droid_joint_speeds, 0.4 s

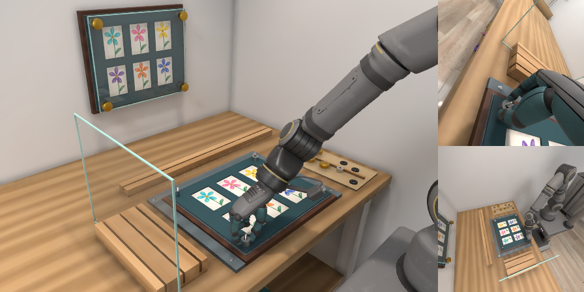R joints 17 10 30 136 63 29 -112, 361 161 33, 0 -1 -100, 36 93 -1, 5, tips 13 27 104, 13 53 105, 6 38 53. Torso joints 531. Base. Camera 7 580 511, 64 -62 -45, -68 -73 2

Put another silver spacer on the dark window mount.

[0.00, -0.01, 0.00, -0.01, -0.01, 0.01, 0.02, 0.87, -0.002, -0.017, 0.003, -0.002, 0.019, 0.003, 0.000, 0.000, 0.000, 0.000, 0.000, 0.000, 0.000]
